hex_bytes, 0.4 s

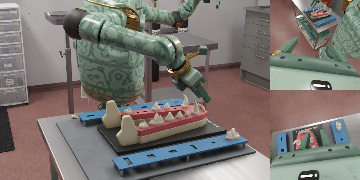R 215 394 1096, 60 76 26, 39 1 -92, 35. L 328 189 1781, -21 54 -81, -95 8 30, 110. Base. Camera 531, 0 32 95, 100 -1 0

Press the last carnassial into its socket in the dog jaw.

7CAC059FB80563F80DAE2800800800800800800000800800800
